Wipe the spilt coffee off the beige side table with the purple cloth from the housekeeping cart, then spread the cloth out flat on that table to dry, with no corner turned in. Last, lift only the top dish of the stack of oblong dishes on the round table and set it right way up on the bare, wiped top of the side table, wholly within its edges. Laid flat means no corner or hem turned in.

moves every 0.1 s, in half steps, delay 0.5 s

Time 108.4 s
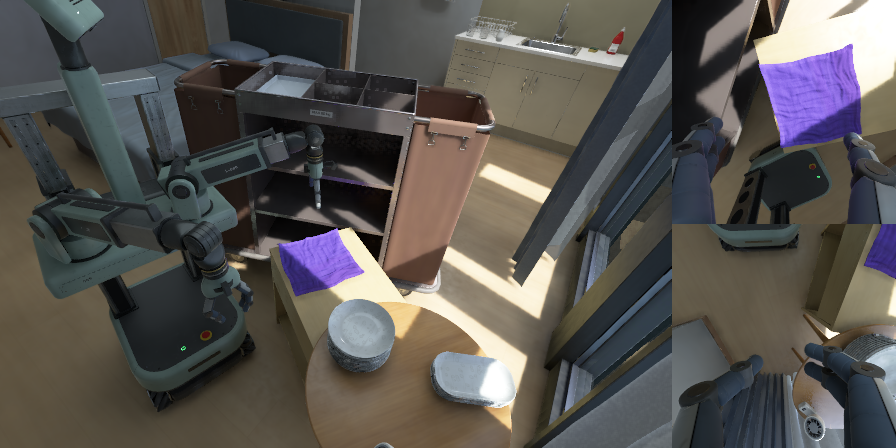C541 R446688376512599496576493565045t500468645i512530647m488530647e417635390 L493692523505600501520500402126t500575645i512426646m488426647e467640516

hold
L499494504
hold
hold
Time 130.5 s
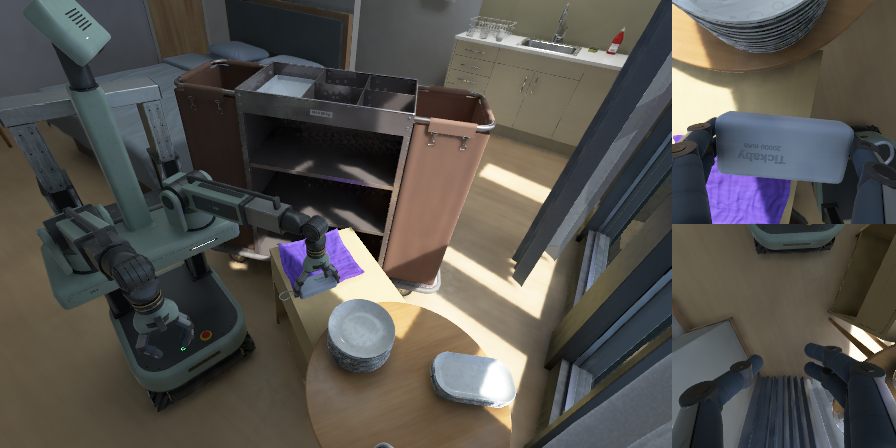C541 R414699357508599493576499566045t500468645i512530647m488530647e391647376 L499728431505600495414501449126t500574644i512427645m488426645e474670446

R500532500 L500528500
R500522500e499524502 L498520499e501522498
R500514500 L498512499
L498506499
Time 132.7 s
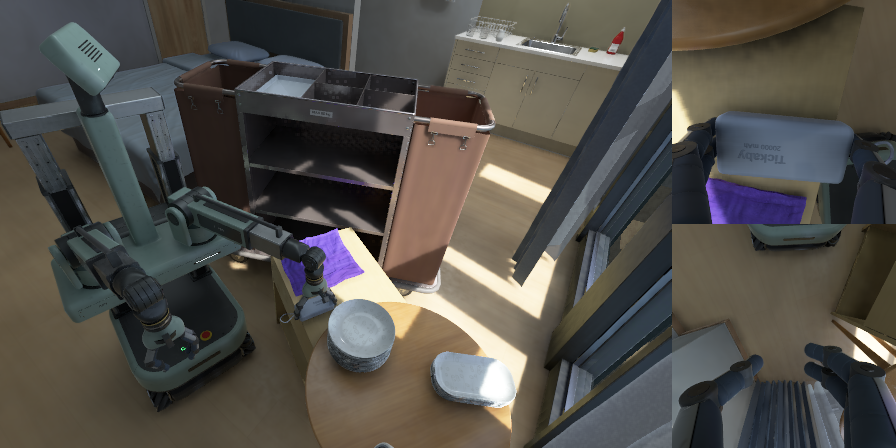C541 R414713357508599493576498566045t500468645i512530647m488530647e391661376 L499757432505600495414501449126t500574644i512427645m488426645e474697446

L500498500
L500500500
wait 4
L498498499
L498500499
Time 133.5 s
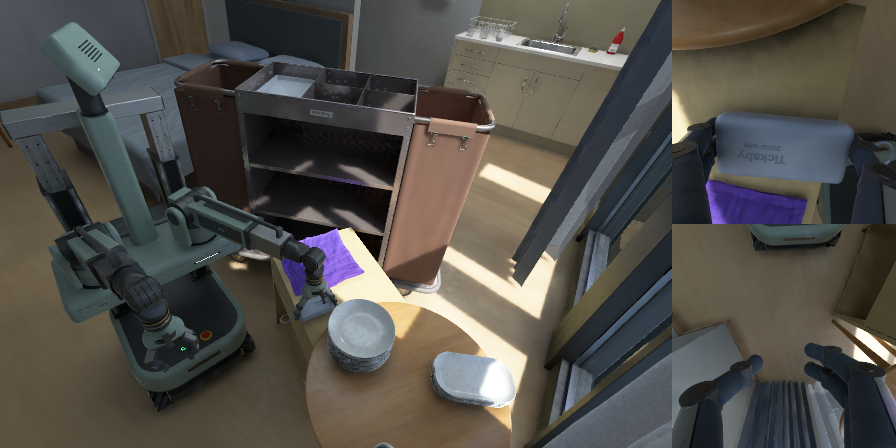C541 R414713357508599493576498566045t500468645i512530647m488530647e391661376 L499758432505600495414501449126t500574644i512427645m488426645e474697446

L500502500
L500502500
L499504502
L500496500
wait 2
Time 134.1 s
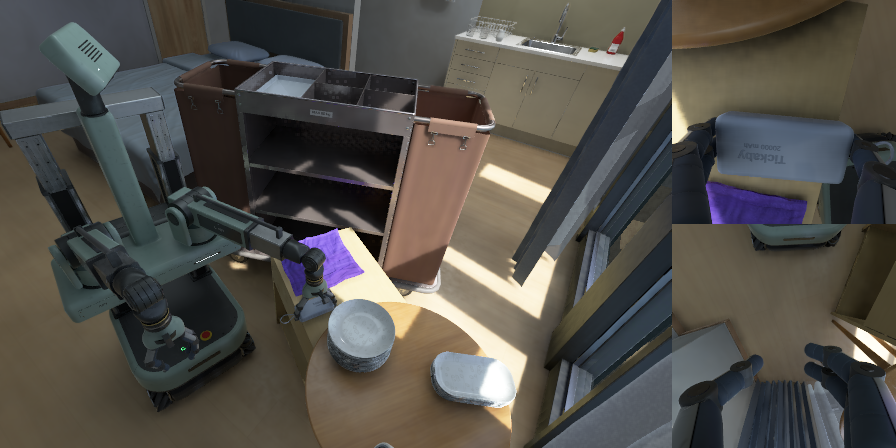C541 R413713357508599493576498566045t500468645i512530647m488530647e391661376 L499758432504600495414501449126t500574644i512427645m488426645e474697446

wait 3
L492494498
L488494497501502498500
L483494493
L485496494
L485498494
L489500495
hold
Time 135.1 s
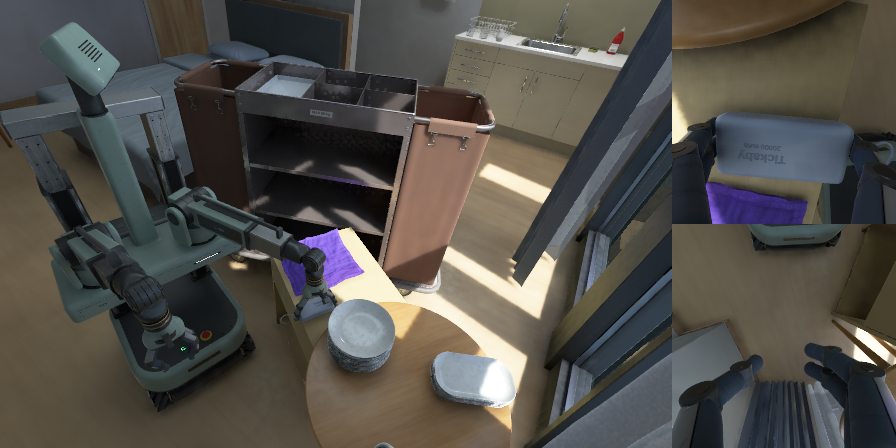C541 R414713357508599493576498566045t500468645i512530647m488530647e391661376 L498758431504600495414501449126t500574644i512427645m488426645e473697446

hold
L498498499
hold
hold
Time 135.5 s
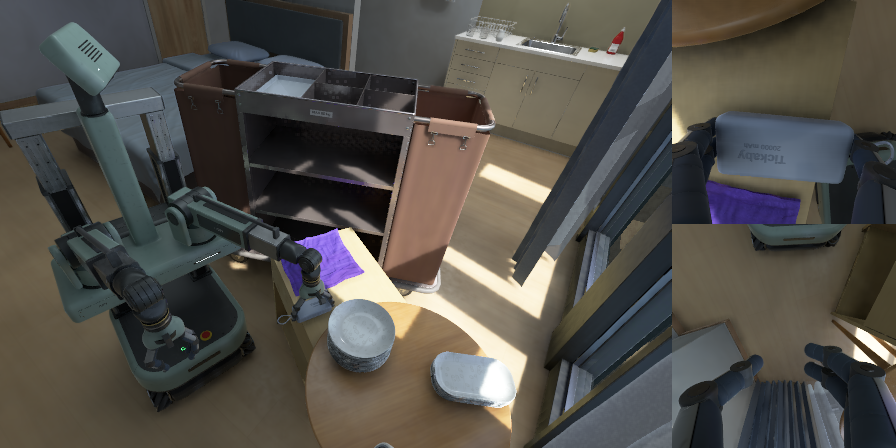C541 R414713357508599493576498566045t500468645i512530647m488530647e391661376 L496758430505600495413502450126t500574644i512427645m488426645e471697445

Lt500510496i500489495m500488495
Lt500512495i500481491m500481490
Lt500512495i500479489m500479489
Lt500508496i500483490m500484490
L500500500t500505498i500499500m500500501
Lt500500501i500507505m500508506
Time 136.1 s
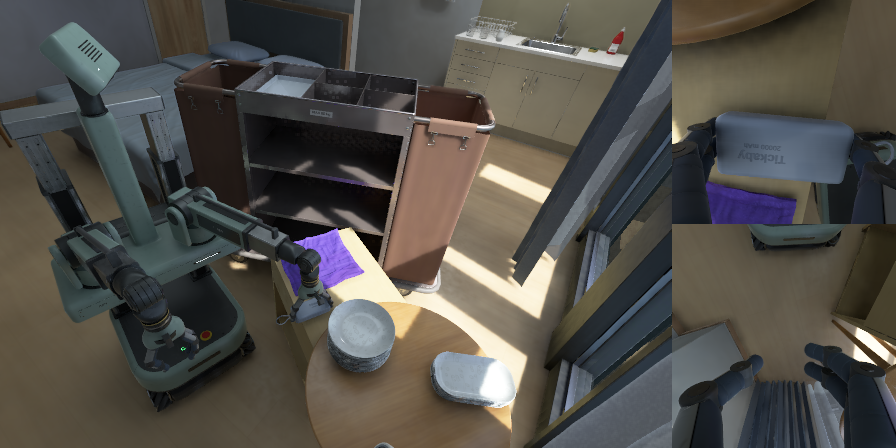C541 R414713357508599493576498566045t500468645i512530647m488530647e391661376 L495758430505600495413502450126t500575644i512426645m488425645e470697445

Li500510507m500510507
Lt500497502i500507505m500508505
hold
hold
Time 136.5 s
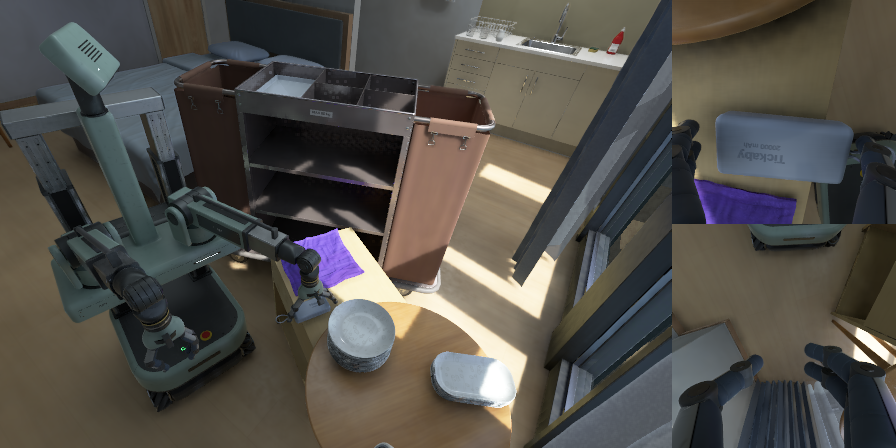C541 R413713357508599493576498566045t500468645i512530647m488530647e391661376 L495758430505600495413502450126t500587639i512406635m488406634e470697445

L498488499m500501501
L498474499
L498458499
L500450500
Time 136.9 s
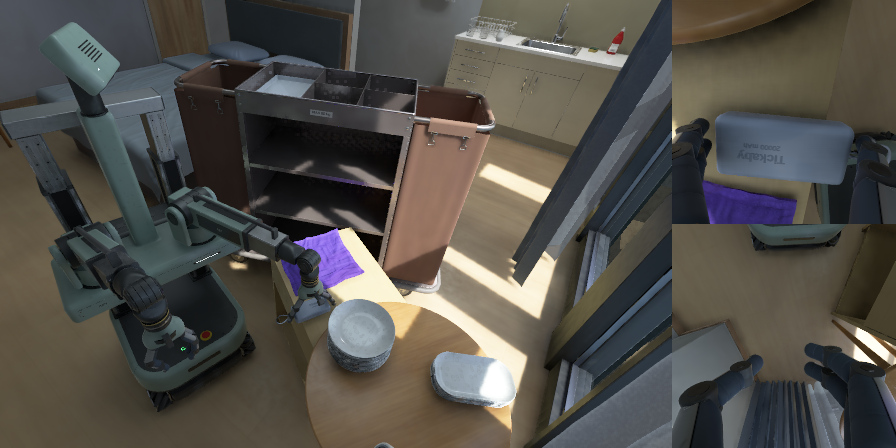C541 R413713357508599493576498566045t500468645i512530647m488530647e391661376 L495758430505600495413502450126t500585641i512416641m488416641e470698445

L500462500
hold
hold
hold
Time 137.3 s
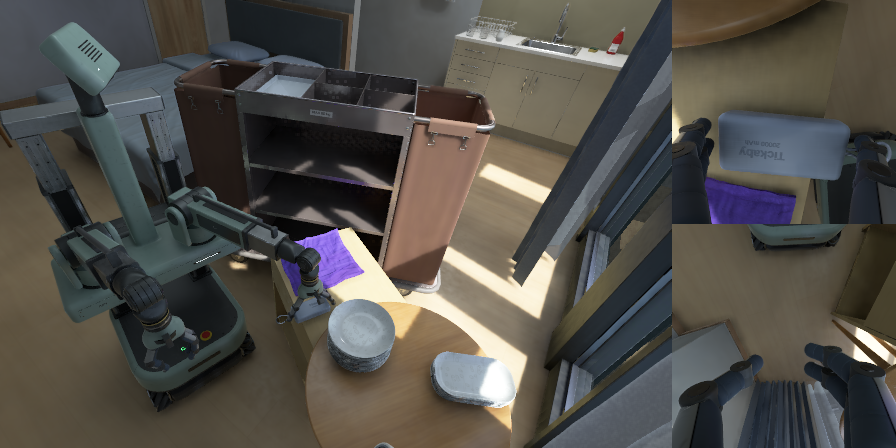C541 R413713357508599493576498566045t500468645i512530647m488530647e391661376 L495755430505600495413502450126t500585641i512416642m488416642e470695445

L497490497511516497500t500489504i500516505m500515505
L493484494523534494500t500478505i500522505m500521505
L488478490531550492500
L486476490536556491500i500514501m500513501
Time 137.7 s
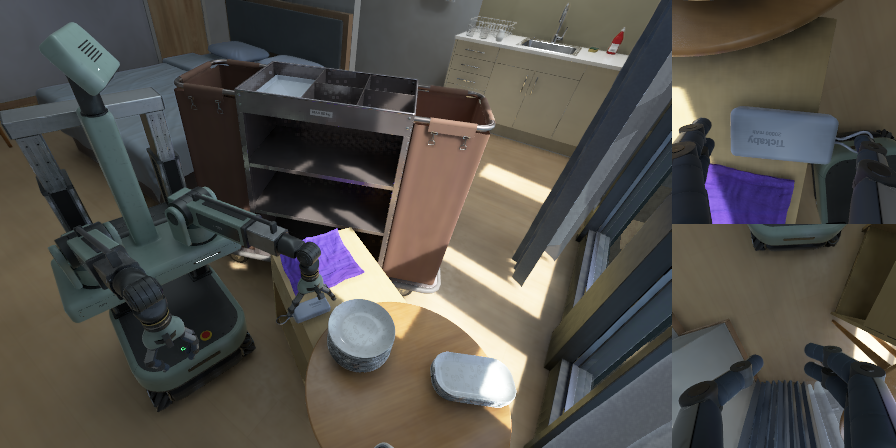C541 R413713357508599493576498566045t500468645i512530647m488530647e391661376 L495750430505600495413502450126t500585641i512416642m488417642e470691445

L486474490538558490500t500494500i500512500m500511500
L486476490538560490500t500496500i500511500m500511500
L484480491538558490500t500496500i500504500m500509500
L482486491536556490500t500496500i500504500m500504500
L477494492536554491500t500494500m500503500
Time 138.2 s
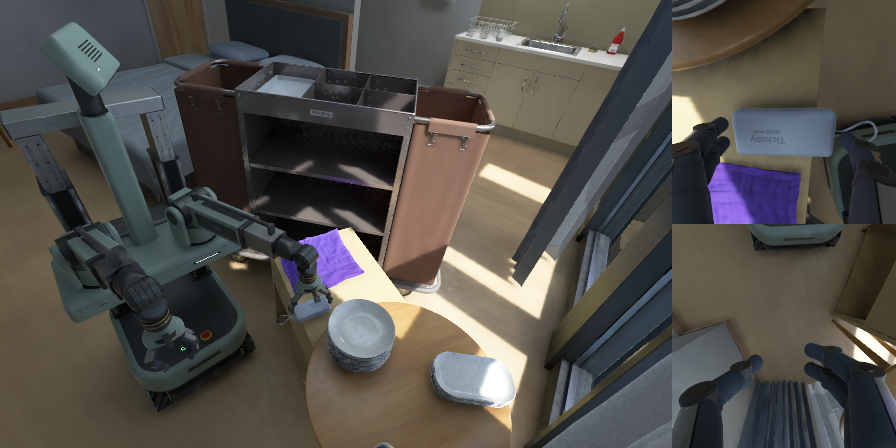C541 R413713357508599493576498566045t500468645i512530647m488530647e391661376 L494748429509599506406510469112t500565646i512436647m488436647e467689438

L477500492534552491500t500497500
L475502493532550490500t500489501i500511500m500512500
L477504493532548490500t500496500i500501500m500501500
L476504495531548492500t500492500i500506500m500505500
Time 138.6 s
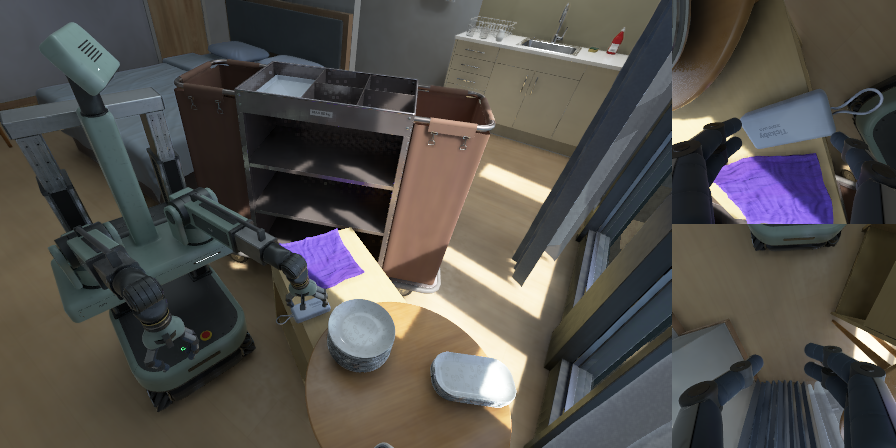C541 R414713357508599493576498566045t500468645i512530647m488530647e391661376 L492744428520595523402519506096t500560646i512446647m488447647e459689429

L476506495531548492500t500501499i500496500m500495500
L476504495531550492500
L475506493531548492500i500496500
L476504495531548492500
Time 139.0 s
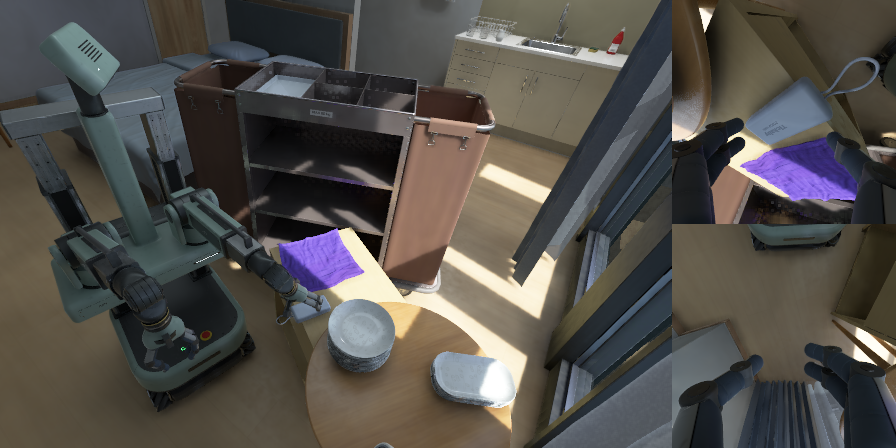C541 R413713357508599493576498566045t500468645i512530647m488530647e391661376 L488744427534588533410520539083t500553647i512452647m488453647e449693424

L476504495529548492500
L478504496527544491500
L482504497523536494500
L488502497516522496500
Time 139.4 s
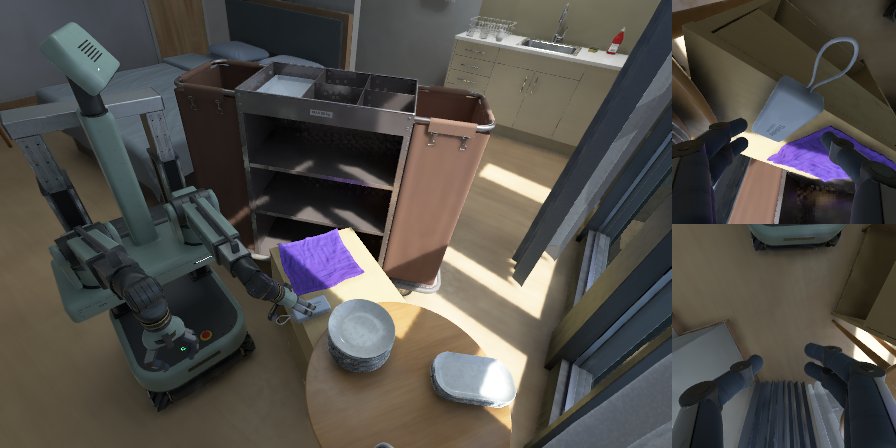C541 R413713357508599493576498566045t500468645i512530647m488530647e391661376 L485745427547580537424515563082t500551646i512451647m488451647e441696423

L494500498
hold
hold
hold
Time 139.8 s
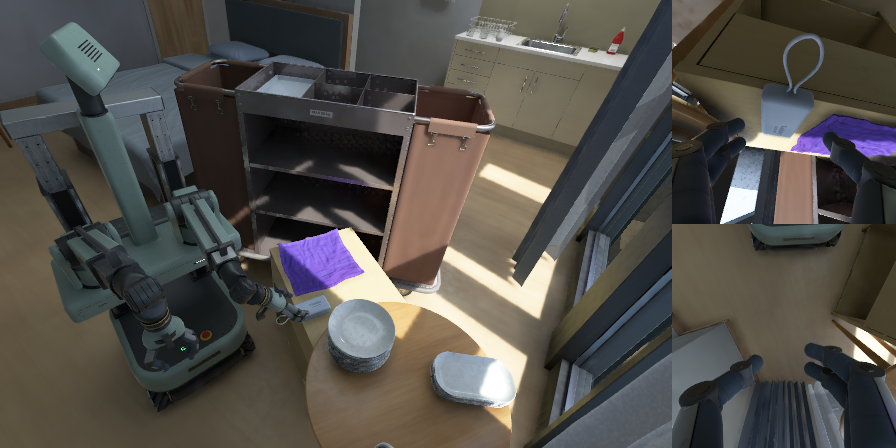C541 R413713357508599493576498566045t500468645i512530647m488530647e391661376 L481746426562570535448503585085t500552646i512449647m488450647e428702425

L503514503
L507530504
L509546505
L509550505
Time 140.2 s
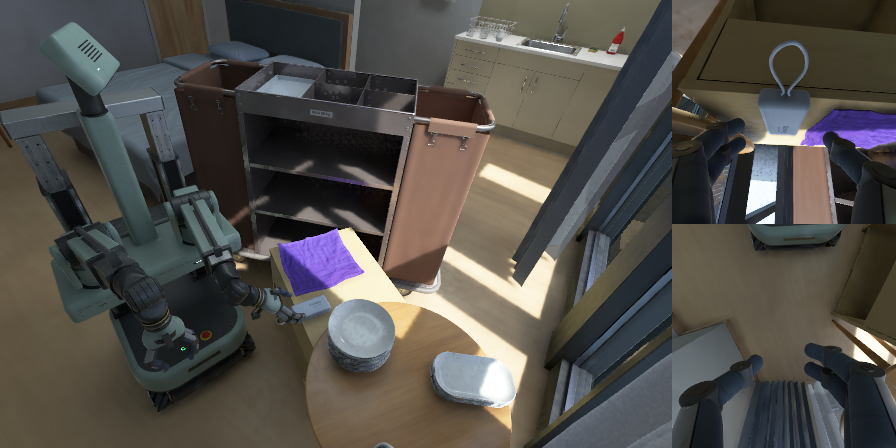C541 R413713357508599493576498566045t500468645i512530647m488530647e391661376 L480746425565568534454500589085t500552646i512449647m488450647e427703425

L507544504
L507534504
L505524504
L503516503
L502510501
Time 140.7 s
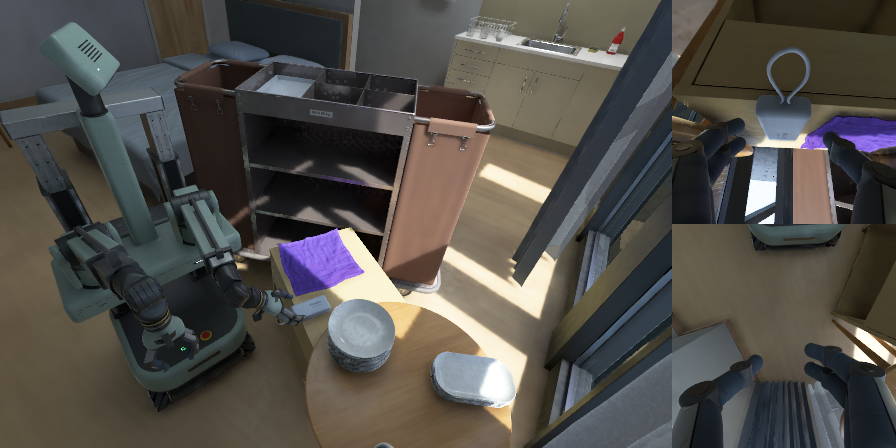C541 R413713357508599493576498566045t500468645i512530647m488530647e391661376 L481750426565568534454500589085t500552646i512449647m488450647e427707426

hold
hold
hold
Lt500493500i500505500m500504500
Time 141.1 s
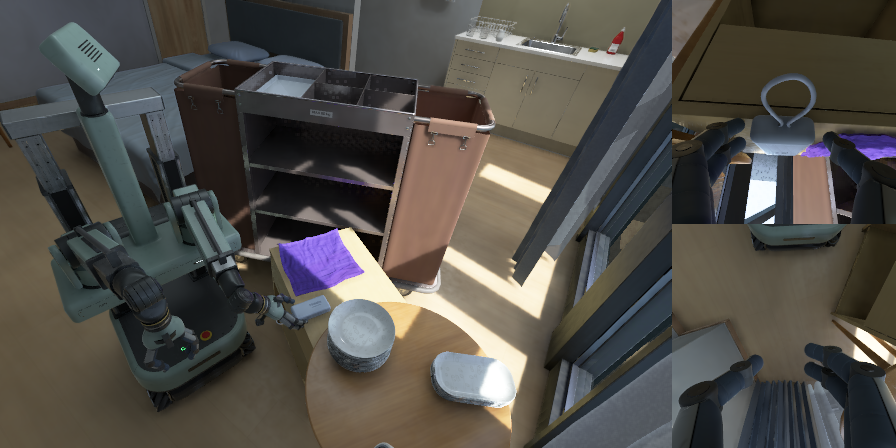C541 R413713357508599493576498566045t500468645i512530647m488530647e391661376 L482758426565568534454500589085t500552646i512449647m488450647e429712426

hold
hold
Lt500498500i500505500m500504500
L501498502500500500500i500505500m500504500
Li500505500m500504499
